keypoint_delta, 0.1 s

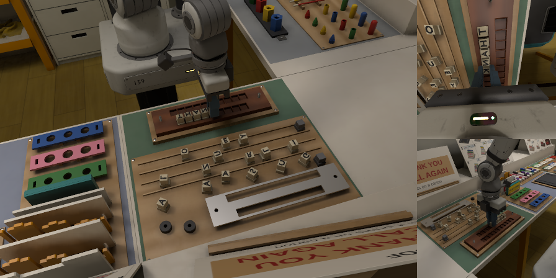R -22 512 536, 0 100 0, -26 0 96, 14. Camera 1349, -5 75 66, 100 6 0

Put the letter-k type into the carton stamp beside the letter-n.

R500500500503501489497501512
